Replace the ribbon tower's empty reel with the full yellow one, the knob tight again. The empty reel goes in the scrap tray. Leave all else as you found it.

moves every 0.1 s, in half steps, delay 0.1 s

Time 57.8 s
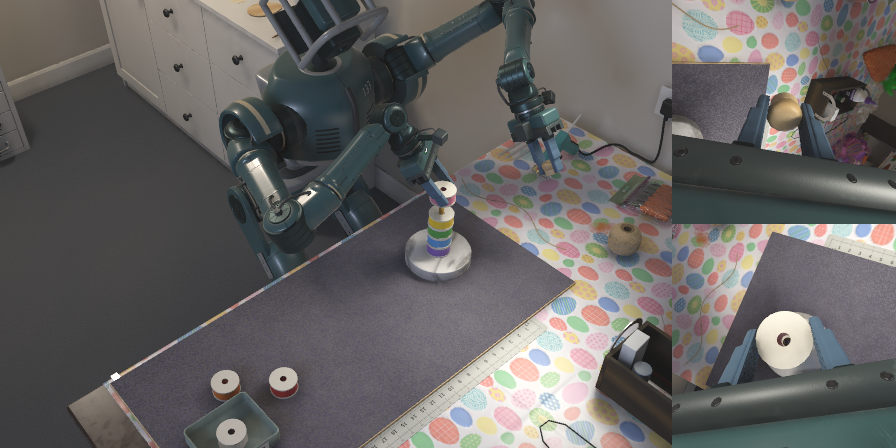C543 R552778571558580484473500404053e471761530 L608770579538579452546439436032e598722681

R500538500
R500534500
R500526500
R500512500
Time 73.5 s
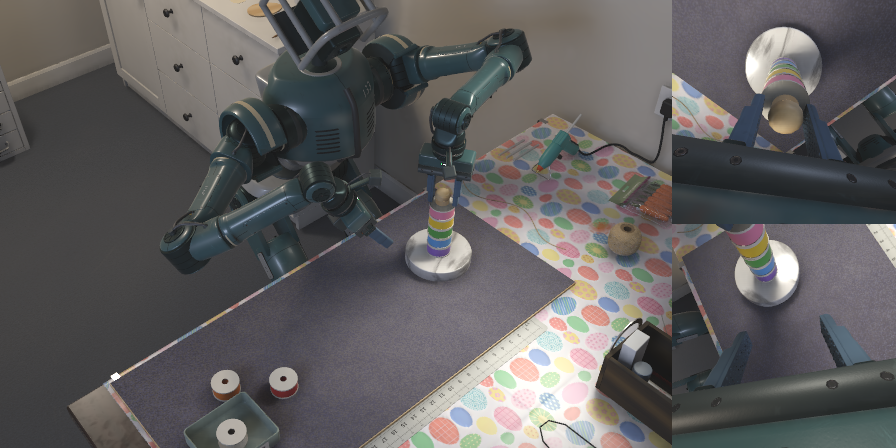C543 R516782548554581524541500409075e420772529 L549782571500600500403500523042e590730636

L498500499500450500479
L500498500500482500500
L500500500500514500500
L502500501498556499500
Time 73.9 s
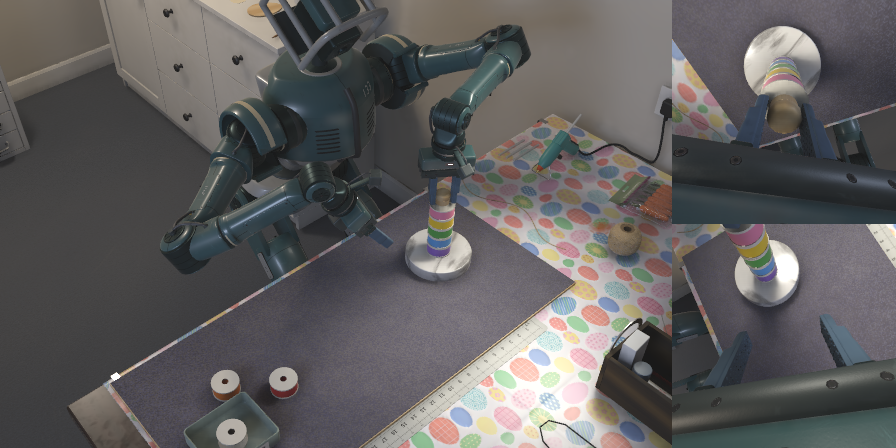C543 R516782548554581524541500409075e420772529 L549782571499600500400499494033e589728637

L503500500498590499500e505514496
L503502500498604499500
L503502500498608499500
L503502500498606499500
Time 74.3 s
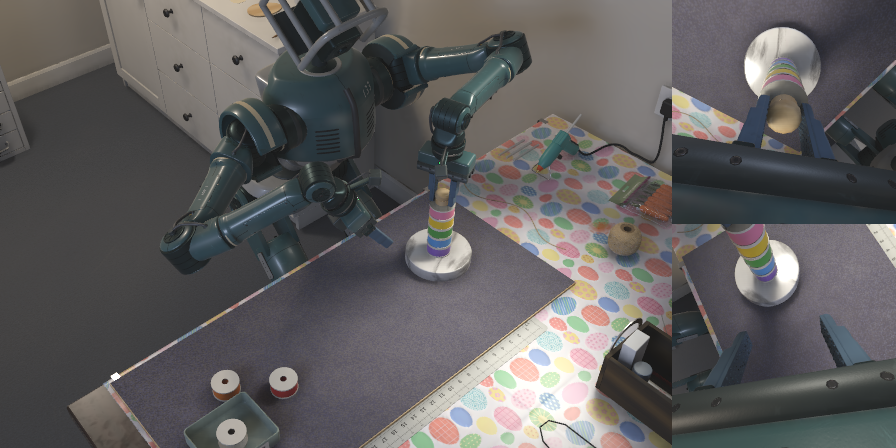C543 R516782548554581524540500409075e420773529 L549782571499600500418499558032e590731636

L503502500498606499500
L503502500498608499500e505516496
L503502500497608498500
L503502500496606499500
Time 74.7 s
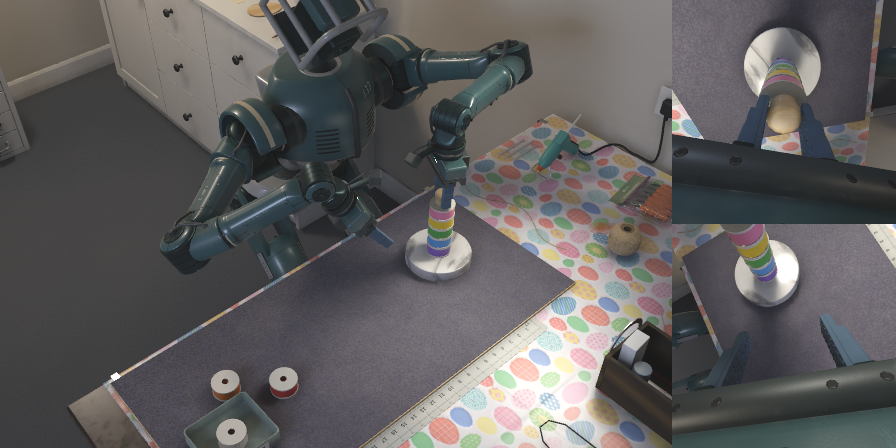C543 R516782548554581524541500409075e420773529 L549782571499600501486499599032e591736634

L504502498497606500500
L504502498497606500500
L504502498497608500500e504514498
L504502498497608500500
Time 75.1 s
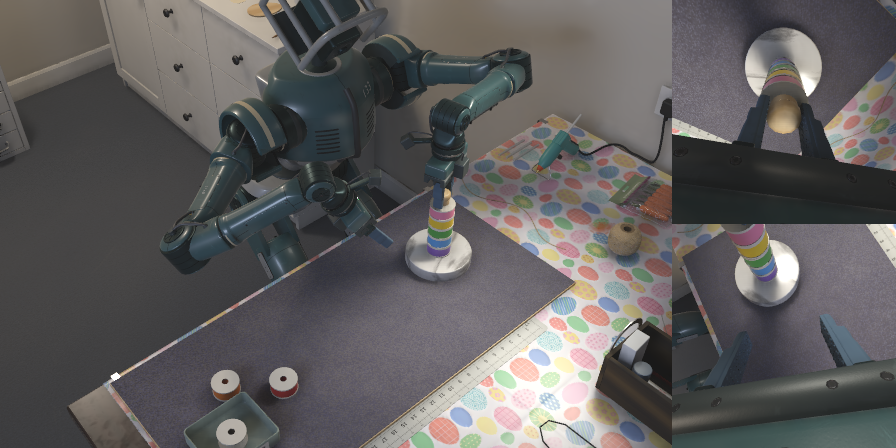C543 R516782548554581524541500409075e420773529 L549782571500600501562499579032e592740633

L504502498497606500500
L504502498497608500500
L504502498499602502500
L503502500499578502500
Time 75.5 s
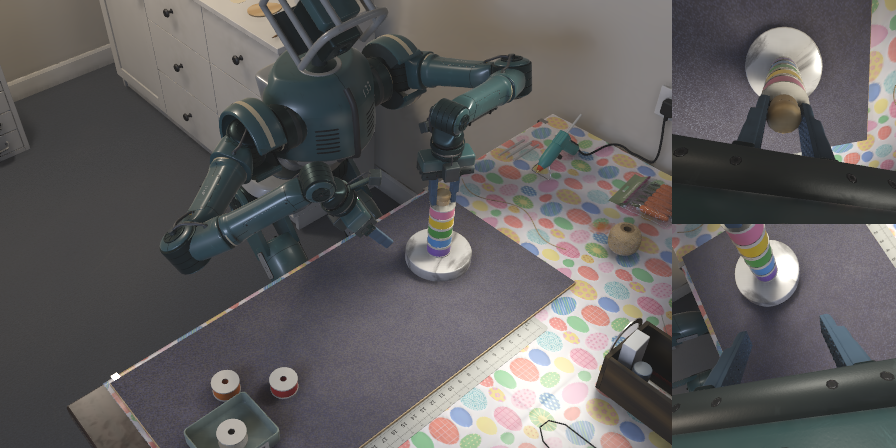C543 R516782548554581524541500409075e420773529 L549782571501600501600499509032e592743631

L503502500499552502500
L503502500499528502500
hold
hold
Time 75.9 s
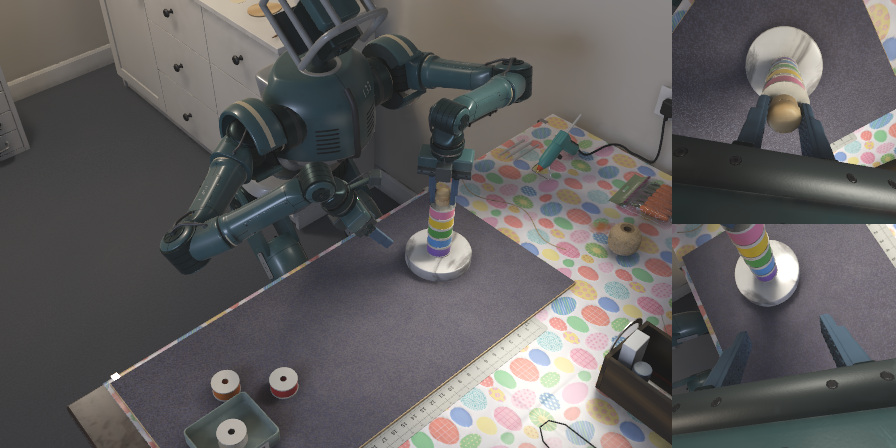C543 R516782548554581524541500409075e420773529 L549782571500600500597500475032e593746631

L503502500502490501510
L503502500502474501500
L503502500500442500500e501488506
L500500500500410500500
